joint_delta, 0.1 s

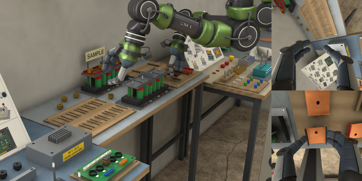R joints -7 -10 98 39 -82 93, 396 -117 903, 3 -1 -100, -2 -100 1, 51, tips 0 -35 145, 12 34 147, -12 34 147. L joints 48 -11 123 -6 -93 -83, 380 462 1062, 63 -11 -77, -57 60 -56, 34, tips 0 26 146, 12 -25 147, -12 -25 147. Torso joints 816. Base. Camera -234 1439 1463, 44 -82 -37, -88 -48 2

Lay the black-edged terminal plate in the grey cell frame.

R476497529473437388486t500510498i500491499m500491499 L500500500500500500499i500500500m500500500 B500500500
